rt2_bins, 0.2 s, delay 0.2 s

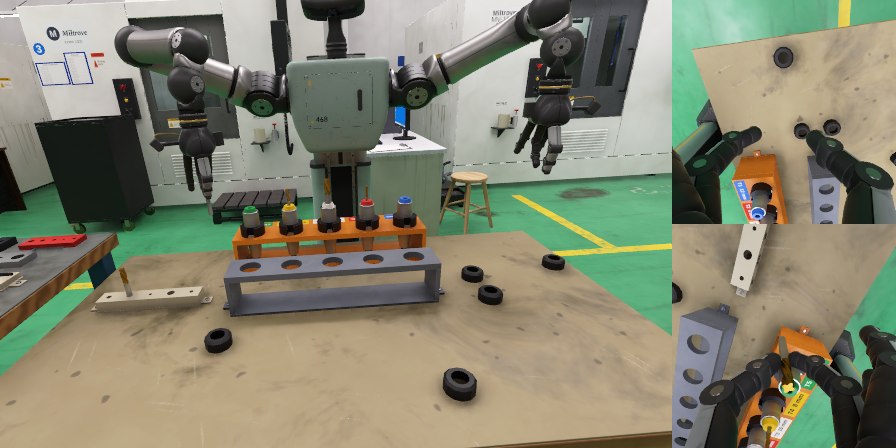R 440 -331 230, 2 1 -100, -88 -48 -2, 5, tips 0 -11 145, 23 78 145, 0 11 147, -23 86 142. L 472 441 262, 0 -1 -100, 99 -17 0, 43, tips 0 31 145, 23 -102 129, 0 -30 147, -23 -103 129. Base. Camera 1265 -28 450, -93 0 -36, 2 100 -5

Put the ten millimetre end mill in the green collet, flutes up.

0 115 151 127 128 128 126 255 128 128 128 128 128 128 128 128 128 128 128 128 128 128 128 128 128 128 166 128 128 128 128 128 128 128 128 128 128 128 128 128 128 128
